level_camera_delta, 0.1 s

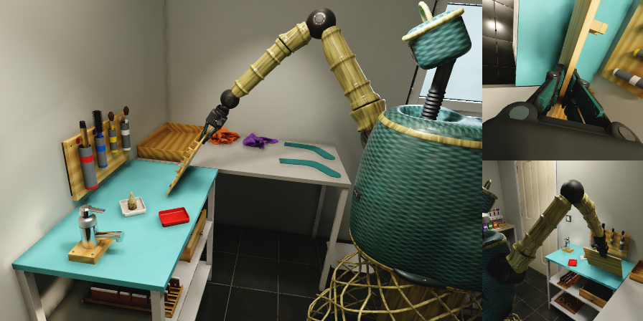R -145 498 1365, -50 87 5, -86 -50 11, 8. Base. Camera 731, 3 40 91, 100 -7 0

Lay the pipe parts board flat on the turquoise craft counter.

R507530496502500521492 B500500500
